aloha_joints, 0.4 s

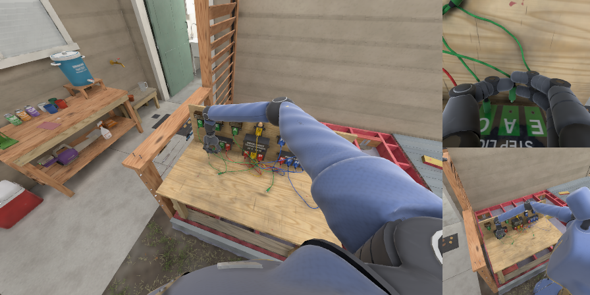R joints 78 18 -105 63 -67 -5 76, 916 -117 62, 5 -1 -100, 51 86 2, 0, tips 0 -17 158, 15 0 158, -15 9 163. Torso joints 923. Camera 139 -23 920, 68 -15 -72, -21 -98 0
[1.356, 0.320, -1.824, 1.100, -1.164, -0.090, 1.331, 0.00, 0.000, -0.017, 0.158, 0.015, 0.000, 0.158, -0.015, 0.009, 0.163, 0.923]

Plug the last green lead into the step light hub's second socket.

[1.355, 0.321, -1.825, 1.100, -1.165, -0.088, 1.328, 0.00, 0.000, -0.003, 0.151, 0.015, -0.006, 0.153, -0.015, -0.006, 0.154, 0.923]
